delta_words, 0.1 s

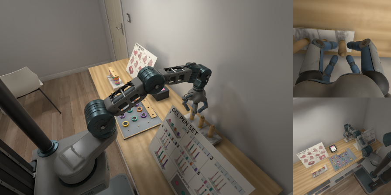R 258 648 651, 0 100 0, 26 0 96, 46, tips 0 -33 157, 32 0 157, 0 32 157, -32 0 157. Base. Camera 757, -3 64 77, 100 5 0

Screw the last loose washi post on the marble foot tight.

R right 0 ccw 26 close 2t500503500i497500500m500498500r502500500
